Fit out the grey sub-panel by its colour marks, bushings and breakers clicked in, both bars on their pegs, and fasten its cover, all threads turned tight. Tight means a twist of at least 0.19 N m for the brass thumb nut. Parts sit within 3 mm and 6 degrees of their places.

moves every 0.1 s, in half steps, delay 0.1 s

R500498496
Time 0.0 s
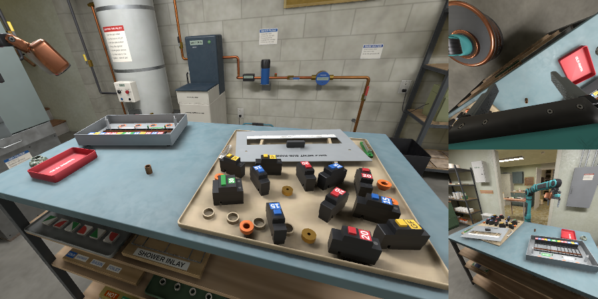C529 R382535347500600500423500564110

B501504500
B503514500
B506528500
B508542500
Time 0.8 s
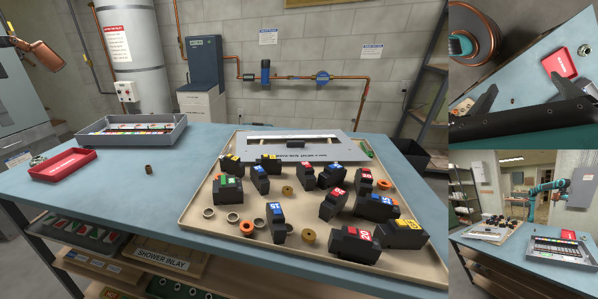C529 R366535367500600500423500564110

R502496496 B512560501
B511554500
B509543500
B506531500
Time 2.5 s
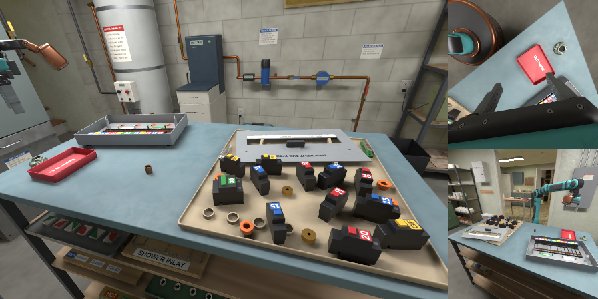C529 R354536389500600499423500564080

R627528480
R627528480
R627528480
R629528480500498498500
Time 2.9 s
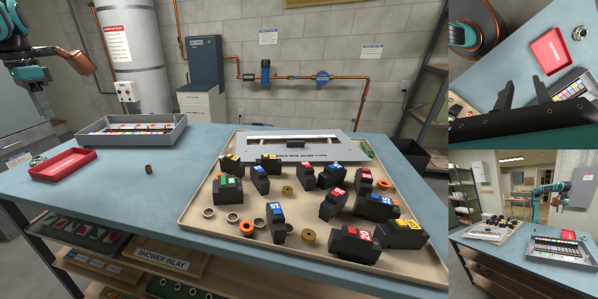C529 R376542386499600500423499563040

R629528480
R629528480500496498500
R631526480
R631528480500496498500
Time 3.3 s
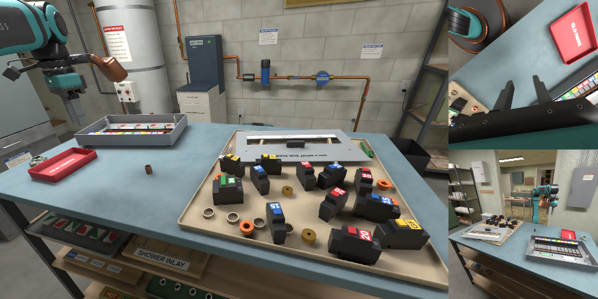C529 R399547383499600500422500562040

R631528480
R629528482502496498500
R629528482502496498500
R629528482
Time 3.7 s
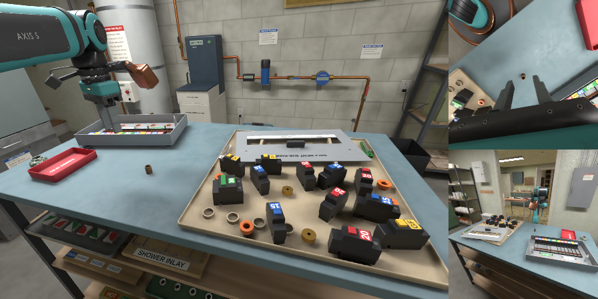C529 R422553380499600499421500561040

R629528480500496498500
R629528480
R629528480
R629528482500498498500
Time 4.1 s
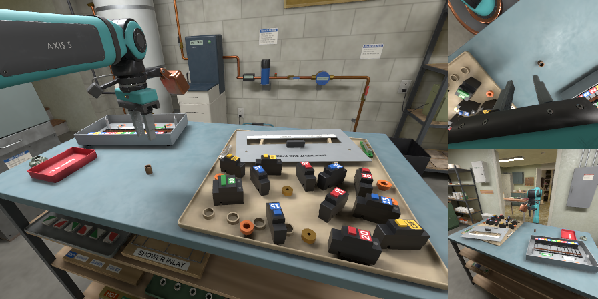C529 R445558377499600500419499559040

R629528482
R629528482
R627530482500498498500
R621532482
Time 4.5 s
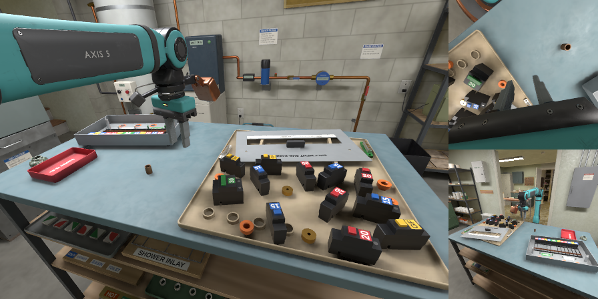C529 R468563374499600500419499558040

R607534485
R579532488
R552526492
R524514496
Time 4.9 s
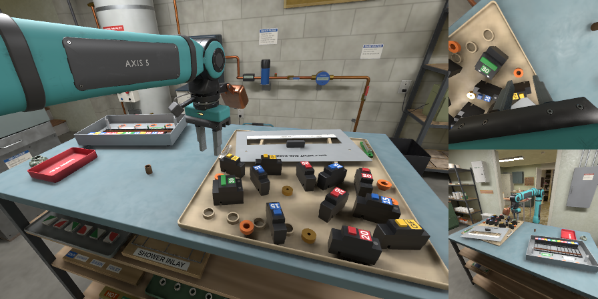C529 R487570372499600500418499558040

R508504497500498498500
hold
hold
hold
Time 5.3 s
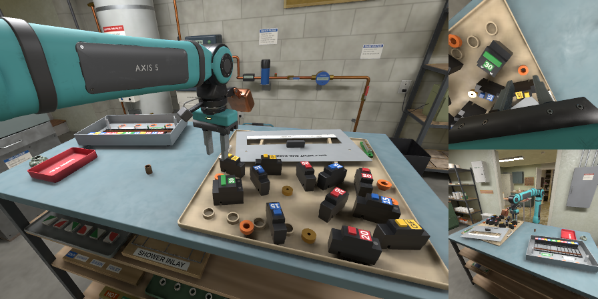C529 R490572371499600500418500557040

hold
hold
hold
R498496498
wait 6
R500514498
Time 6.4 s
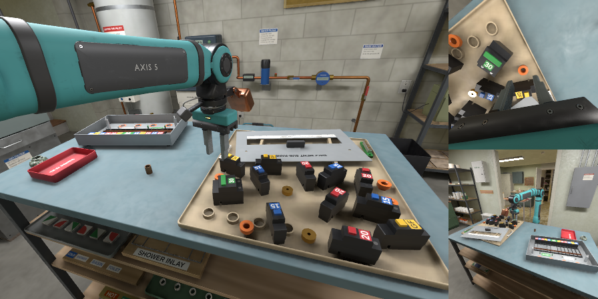C529 R490571371500600500418500557040

R502532500
R502558500
R500572500
R498576498
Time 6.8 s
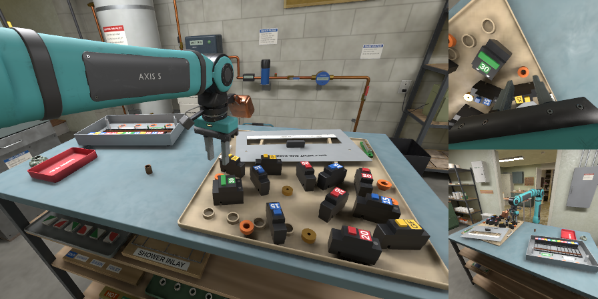C529 R491578371499600500418500557040

R498566498
R500548498
R500532498
R500516498
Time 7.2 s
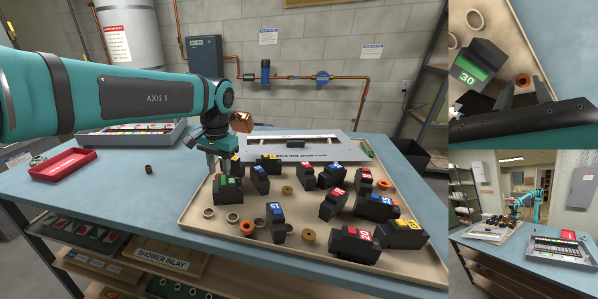C529 R491590371499600500418500557040

hold
hold
R498498498500500500460
hold
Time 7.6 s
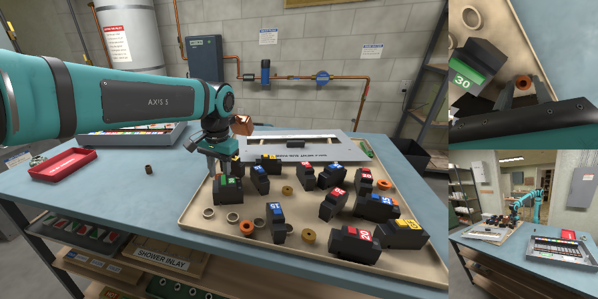C529 R491591371500600500418500557036

hold
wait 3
R500476498
R500450498
R498412500
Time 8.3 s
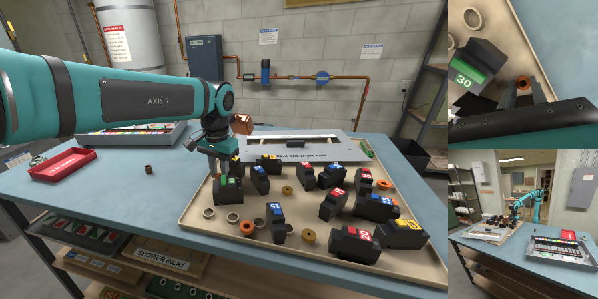C529 R491590371499600500418500557029

R494392504
R476392522
R453410544
R427440568500498500500
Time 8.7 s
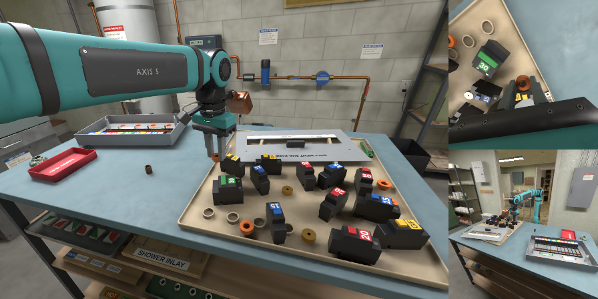C529 R488572373500600500418500557029

R412466583500496500500
R403486592
R401494594502494500500
R403500594502494502500
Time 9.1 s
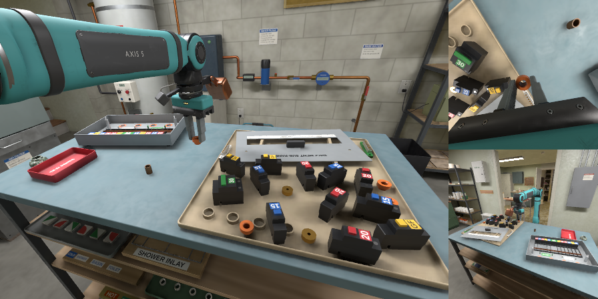C529 R473566388500600499417501556029

R403498592502492502500
R403500592500490502500
R401498594500490502500
R401500594500488502500
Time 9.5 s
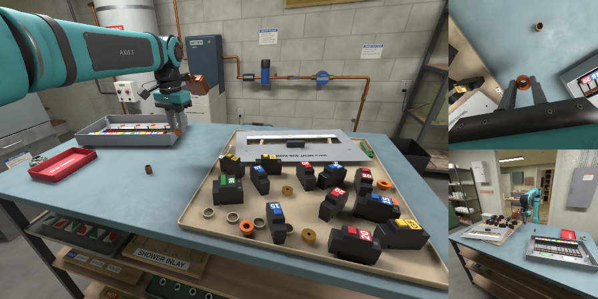C529 R456566405500600499414501551029

R403500592502488502500
R403500592502486502500
R405500592502484500500
R403498592500484500500
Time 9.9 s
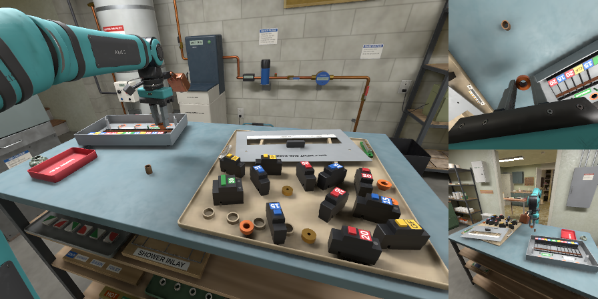C529 R439566422500600500410500544029

R403498592500482502500
R403498592500482502500
R405500592502482502500
R405500592502484502500
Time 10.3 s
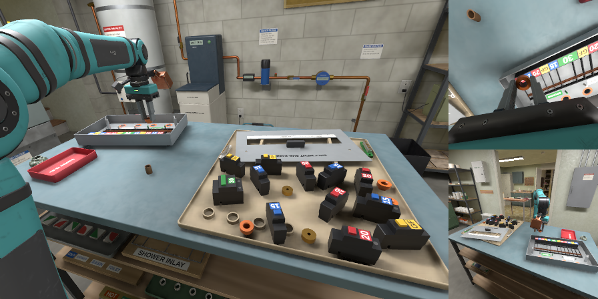C529 R421566439500600499406501534029

R405498592500484502500
R405498592500486502500
R405498592500486500500
R405498590502488500500
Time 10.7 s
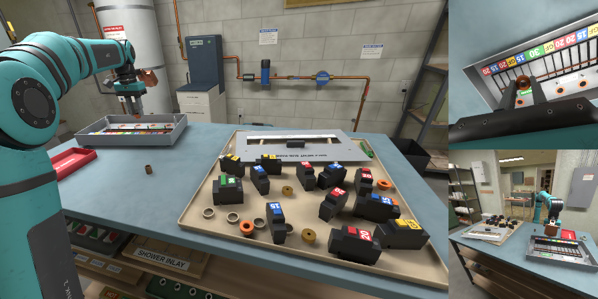C529 R404566455500600499403500525029

R405496590502488500500
R405498590500490502500
R405500592500490502500
R405506592500492502500
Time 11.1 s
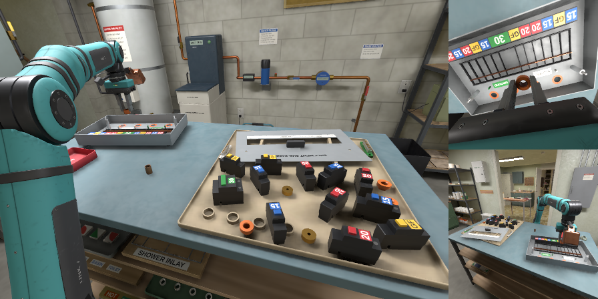C529 R387566472500600500402500517029

R407514588500494500500
R416528579500496500500
R429542566500496500500
R453544544
